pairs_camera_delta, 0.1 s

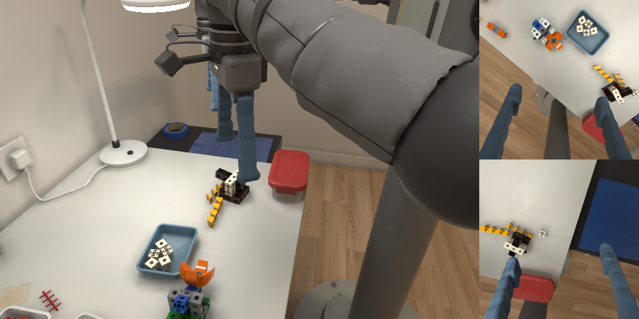R -65 -167 868, 2 84 54, -16 -53 83, 124. L -7 -12 530, 1 85 53, -30 -50 81, 114. Camera 553, -2 -84 -54

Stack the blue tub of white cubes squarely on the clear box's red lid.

R: position x=+0 y=+0 z=+0 | L: position x=-30 y=+26 z=+27 rotation rx=-1.7 ry=-10.5 rz=-4.9
